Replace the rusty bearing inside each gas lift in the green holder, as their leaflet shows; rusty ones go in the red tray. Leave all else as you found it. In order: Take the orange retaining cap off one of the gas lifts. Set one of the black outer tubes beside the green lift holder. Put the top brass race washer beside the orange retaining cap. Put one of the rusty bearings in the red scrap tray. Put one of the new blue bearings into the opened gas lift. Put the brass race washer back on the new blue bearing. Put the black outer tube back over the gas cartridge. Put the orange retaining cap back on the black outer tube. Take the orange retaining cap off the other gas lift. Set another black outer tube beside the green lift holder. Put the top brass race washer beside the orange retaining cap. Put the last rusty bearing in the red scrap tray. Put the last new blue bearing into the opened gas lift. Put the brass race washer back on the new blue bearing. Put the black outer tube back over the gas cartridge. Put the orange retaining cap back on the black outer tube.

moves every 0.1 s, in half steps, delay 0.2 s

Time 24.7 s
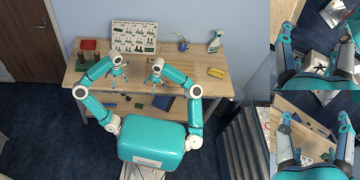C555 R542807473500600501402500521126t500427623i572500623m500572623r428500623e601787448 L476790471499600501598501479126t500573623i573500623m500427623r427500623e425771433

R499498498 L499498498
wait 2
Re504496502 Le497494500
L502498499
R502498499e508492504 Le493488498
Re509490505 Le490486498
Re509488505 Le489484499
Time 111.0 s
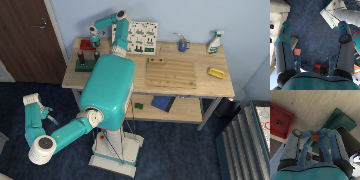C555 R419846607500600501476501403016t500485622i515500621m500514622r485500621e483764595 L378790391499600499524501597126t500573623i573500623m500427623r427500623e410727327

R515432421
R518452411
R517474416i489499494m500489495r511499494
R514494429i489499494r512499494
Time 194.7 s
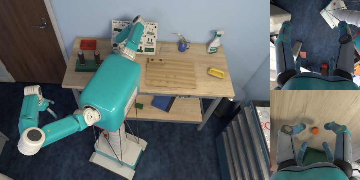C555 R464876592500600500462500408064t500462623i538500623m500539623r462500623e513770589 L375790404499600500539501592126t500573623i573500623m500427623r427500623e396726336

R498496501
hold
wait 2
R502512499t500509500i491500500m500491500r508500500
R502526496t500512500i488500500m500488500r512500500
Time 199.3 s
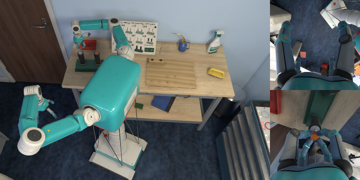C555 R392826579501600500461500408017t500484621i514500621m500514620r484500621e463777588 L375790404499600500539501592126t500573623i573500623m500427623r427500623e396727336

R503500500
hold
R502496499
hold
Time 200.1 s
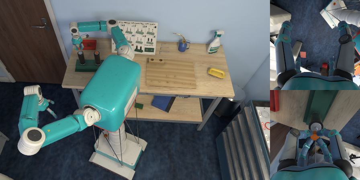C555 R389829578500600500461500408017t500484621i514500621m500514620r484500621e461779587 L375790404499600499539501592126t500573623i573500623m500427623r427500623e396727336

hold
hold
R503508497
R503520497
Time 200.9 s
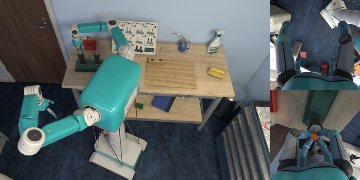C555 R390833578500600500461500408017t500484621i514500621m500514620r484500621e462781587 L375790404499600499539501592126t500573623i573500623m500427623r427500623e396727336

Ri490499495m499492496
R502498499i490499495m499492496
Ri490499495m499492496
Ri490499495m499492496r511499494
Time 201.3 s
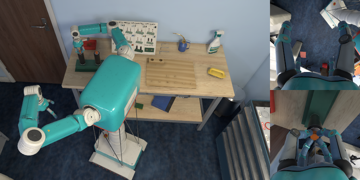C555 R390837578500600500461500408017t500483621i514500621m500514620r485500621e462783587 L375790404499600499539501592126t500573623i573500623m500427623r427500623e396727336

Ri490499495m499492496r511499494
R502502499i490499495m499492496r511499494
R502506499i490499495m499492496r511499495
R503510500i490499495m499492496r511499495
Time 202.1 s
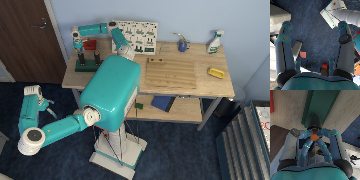C555 R390838577500600500461500408017t500483621i514500621m500514620r485500621e462783587 L375790404499600500539501592126t500573623i573500623m500427623r427500623e396727336

R503504500i490499495m499492496r511499495
Ri490499495m499492496r511499495
R503500500i490499495m499492496r511499495
R501494502i490499495m499492496r511499495
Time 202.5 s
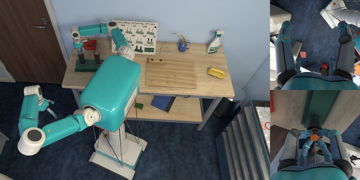C555 R390839577500600500461500408017t500484621i514500621m500514620r485500621e462784587 L375790404499600500539501592126t500573623i573500623m500427623r427500623e396727336

R501492502i490499495m499492496r511499495
R503492500i490499495m499492496r511499494
R503494500i490499495m499492496r511499494
Ri490499495m499492496r511499494
Ri489498494m499492496r511499494
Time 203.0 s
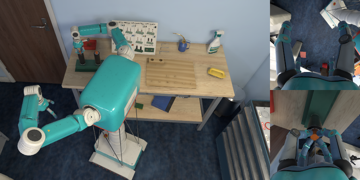C555 R390838578500600500461500408017t500483621i515500621m500514620r485500621e462783587 L375790404499600499539501592126t500573623i573500623m500427623r427500623e396727336

Rt500503499i494499497m499496498r506499497
R502496499t500501500i499500500m500499500r501500500
Rt500499500i501500500m500501500r499500500
Rt500497500i502500500m500502500r498500500
R502486499t500496500i504500500m500503500r497500500
R503468500t500492501i509500501m500509501r492500501
R506446498t500484501i518500501m500518502r483500501
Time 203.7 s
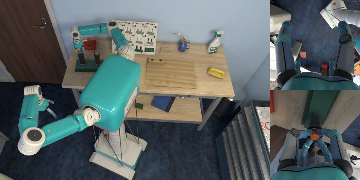C555 R390838578500600500461500408021t500482621i516500621m500516621r483500621e462783587 L375790404499600499539501592126t500573623i573500623m500427623r427500623e396727336

R517426489t500477501i525500501m500526502r475500501
R533416481t500481501i521500501m500522501r478500501
R551422471m500515500
R564436461t500495500i507500500e547460513
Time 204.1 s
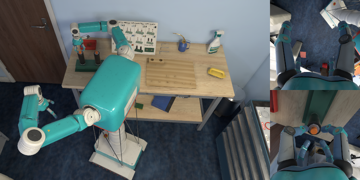C555 R391828577500600500461500408053t500465623i532500623m500532623r468500622e463779588 L375790404499600499539501592126t500573623i573500623m500427623r427500623e396727336

R574452455
R577466452
R580476453
R573486456
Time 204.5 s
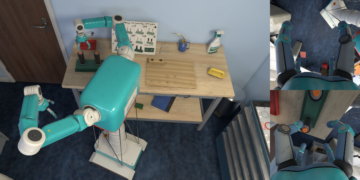C555 R405814569499600501461500408079t500454623i546500623m500546623r454500623e473770591 L375790404499600499539501592126t500573623i573500623m500427623r427500623e396727336

R556492467
R535496479
R514496491
R503496497
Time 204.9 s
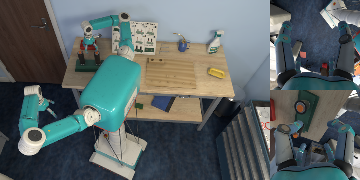C555 R420811560500600501461500408079t500453623i546500623m500546623r454500623e484766592 L375790404499600499539501592126t500573623i573500623m500427623r427500623e396727336

hold
hold
hold
hold
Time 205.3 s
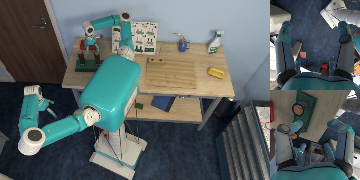C555 R421811558500600500461500408079t500453623i546500623m500546623r454500623e485766592 L375790404499600499539501592126t500573623i573500623m500427623r427500623e396727336

hold
hold
hold
hold
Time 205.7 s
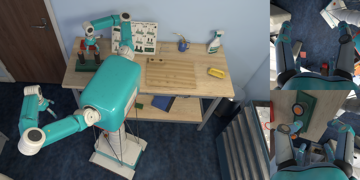C555 R421811558500600500461500408079t500453623i546500623m500546623r454500623e485766592 L375790404499600499539501592126t500573623i573500623m500427623r427500623e396727336

hold
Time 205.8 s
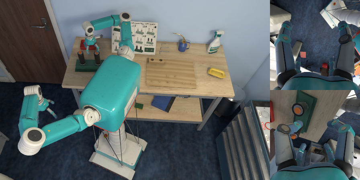C555 R421811558500600500461500408079t500453623i546500623m500546623r454500623e485766592 L375790404499600499539501592126t500573623i573500623m500427623r427500623e396727336

hold
hold
R502498499
done
